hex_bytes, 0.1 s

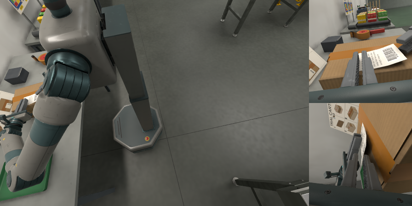R -804 683 467, -68 23 -69, 24 97 9, 13. L -899 695 418, -33 16 93, 94 0 33, 8. Base. Camera 840, -5 88 48, 100 5 0

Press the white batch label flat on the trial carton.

87F78478E82E7AB73EE587FF8097FC800800800EE2800800800
